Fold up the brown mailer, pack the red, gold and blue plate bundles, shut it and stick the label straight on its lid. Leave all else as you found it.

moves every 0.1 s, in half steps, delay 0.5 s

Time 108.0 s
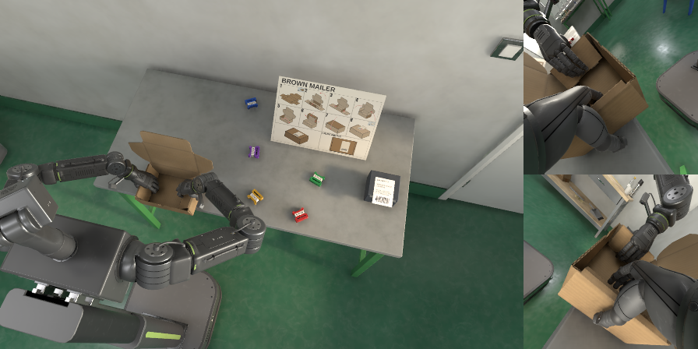C565 R422856389500600500403500525052t513507605i518571606m503572606r489570602l477572592e487786330 L376861400485599502404485522049t513491604i517428605m504431605r490434602l477433591e296788379

Rt501515499i500494500m500497500r500499500l500498500
Rt501511499i500496500r500499500
Rt500508500i500498500m500499500l500499500
Rt500506500i500499500m500501500
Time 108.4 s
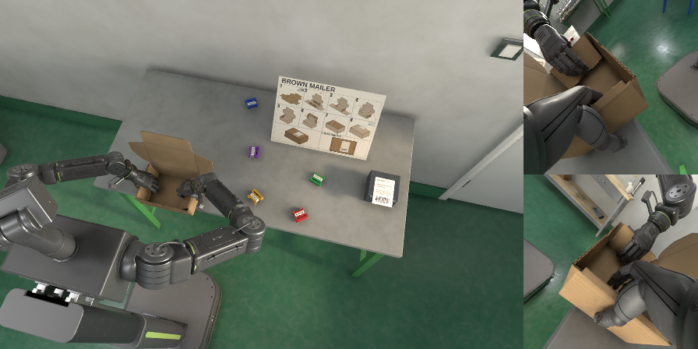C565 R423856389500600500403500525047t513508604i518567605m504569605r489565602l477566592e487786330 L376861400485599502404485522049t513491604i517428605m504431605r490433603l477433591e296788379

R497502500t501516498i499494499m500499500r500498500
R501502498t502522496i499492498m500497499
R505504497500500497500t502524495i500490498m500495499r500497500l500499500 Lr500500501
R505502497t502525495i500490498m500495499l500497500
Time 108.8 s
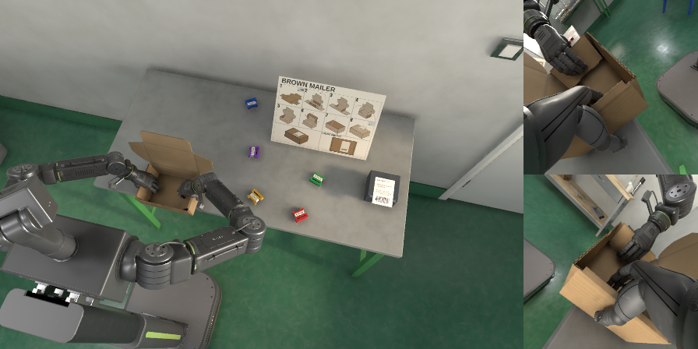C565 R423856388500600500403500525043t513510604i518565605m504566605r489564602l477564592e487785330 L376861400485599502404485522049t513491604i517428605m504431605r490433602l477433591e296788379

R505502497t502524495i500490499m500495500r500497499l500496500
R505502497t502523494i500489498m500495499r500497499l500496500
R505502497498502499500t502523494i500489498m500495500l500496500
R505502497t502524493i500488497m500495499r500498500l500496500
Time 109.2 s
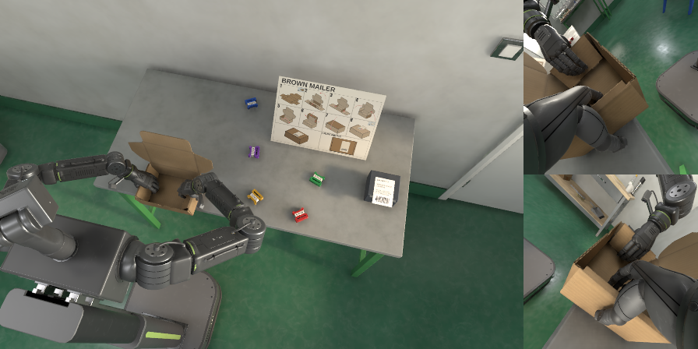C565 R423856388501600500403501525036t513514604i517561604m504564604r489562602l477564592e487785330 L375861400485599502404485522048t513491604i517429605m504431605r490433602l477433591e296788379

R505502497t502523493i499488497m500495500r500498500l500496500
R505502497500500497500t502524492i499487496m500495499l500496500
R505504497t503524491i499486496m500495499r500498500l500496500
R505504497t503524491i500485495m500494499r500498500l500496500
